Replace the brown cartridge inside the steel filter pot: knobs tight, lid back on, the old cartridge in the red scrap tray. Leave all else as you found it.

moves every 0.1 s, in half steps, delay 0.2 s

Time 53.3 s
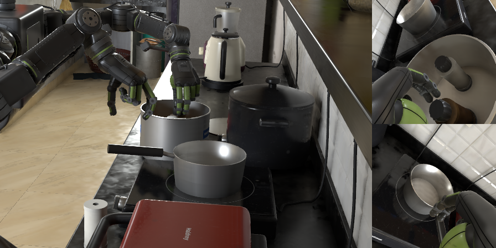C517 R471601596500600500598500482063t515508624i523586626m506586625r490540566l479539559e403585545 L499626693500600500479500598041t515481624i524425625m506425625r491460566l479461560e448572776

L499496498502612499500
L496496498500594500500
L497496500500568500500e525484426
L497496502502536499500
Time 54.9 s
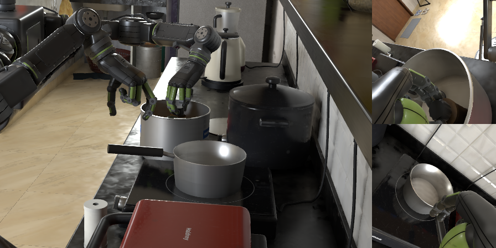C517 R471602596500600500598500482063t515508624i523586626m506586625r490540566l479539559e404585545 L499626693500600501558500581025t514474625i524434626m506435625r491460566l479461560e458580754

L500498503499398498500t504479494r500500497e458482584
L500496503499398498500i498512497r499500497l501499498e462460566
L498496501499406498500m500508497l500500498
L498496501498418497500r500500497l500500498
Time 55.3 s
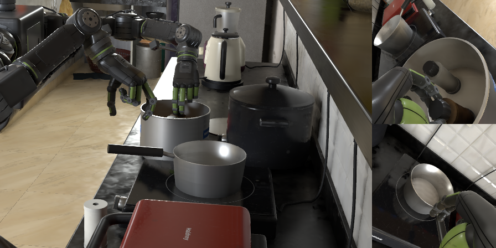C517 R471601596500600500598500482063t515508624i523586626m506586625r490540566l479539559e404585545 L499627693500600501485499599022t514472624i524435625m505437624r490460562l479460556e449577773

L498496501498424497500l500500498e486460515
L498496501497426500500r500499497l500499498e494450499
L498496501498426501500
L499496498500424500500r500499498l500499498
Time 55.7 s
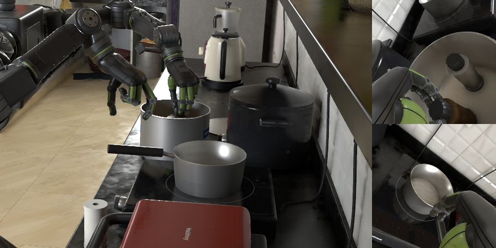C517 R471601596500600500598500482063t515508624i523586626m506586625r490540566l479539559e404586545 L499627693500600500433500574022t514473624i524435626m506437625r490460559l479460553e446567777

L499496498500414500500
L499496498499406498500
L499496498499398498500r499499499l500499499e537488430
L499496498500394500500
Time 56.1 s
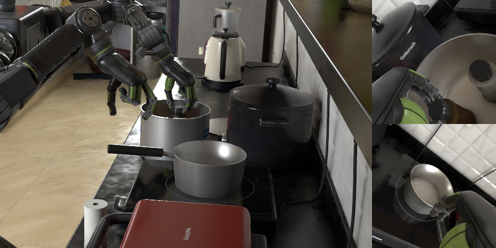C517 R471601596500600500598500482063t515508624i523586626m506586625r490540566l479539559e404586546 L499627694500600500403500522022t513473624i524435626m506437625r490459557l478459552e450564771

L500496500500392500500e539494406
L499496498500392500500
L497496500501392502500e528504404
L496498501501394502500t506479493r500499499e519492403
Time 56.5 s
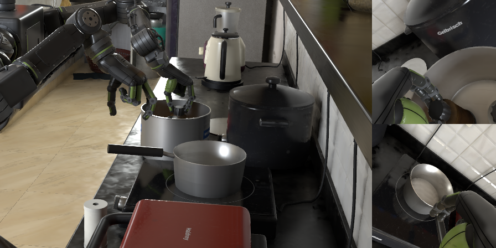C517 R471601596500600500598500482063t515508624i523586626m506586625r490540566l479539559e404585545 L499627693500600499410500456022t513473624i524435626m506437625r490458556l478458551e456563758

L496498501501394502500e512486406
L496498501501392502500e504482409
L497498502501392502500e499484413
L497498502498398501500e499494428
